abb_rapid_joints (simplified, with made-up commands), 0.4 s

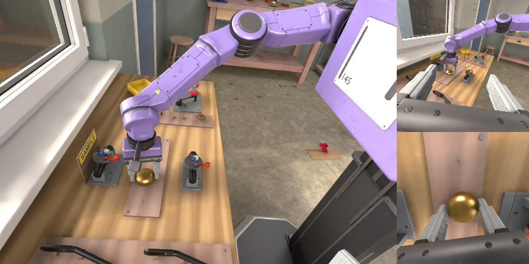R joints 84 -6 52 42 96 73 -80, 587 -5 767, 0 0 -100, 97 22 -1, 56. L joints 93 125 67 124 8 -72 92, 341 334 1029, 44 -89 -10, -90 -44 -5, 94. Torso joints 755. Camera 480 407 1272, -6 -78 -63, -99 -1 11
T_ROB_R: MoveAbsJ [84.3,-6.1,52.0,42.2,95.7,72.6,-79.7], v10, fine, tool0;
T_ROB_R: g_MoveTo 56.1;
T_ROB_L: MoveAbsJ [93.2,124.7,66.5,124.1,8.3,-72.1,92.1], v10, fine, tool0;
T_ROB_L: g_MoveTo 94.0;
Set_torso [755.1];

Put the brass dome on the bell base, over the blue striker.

T_ROB_R: MoveAbsJ [94.7,0.8,53.3,59.8,94.4,73.0,-86.4], v200, fine, tool0;
T_ROB_R: g_MoveTo 46.1;
